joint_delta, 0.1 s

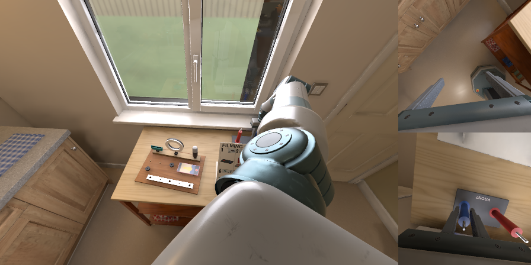R joints 48 79 -124 47 156 -38 166, 225 -872 870, 0 0 -100, 78 63 0, 33. L joints 40 58 -52 123 67 -97 55, 464 331 1056, 0 0 -100, 0 -100 0, 128. Torso joints 945. Base. Head -51 47. Camera 104 -64 1670, 43 -53 -73, -78 -63 0

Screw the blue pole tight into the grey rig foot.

R466505553502468496236506 L500501500501500500500500 B500500500 E500500
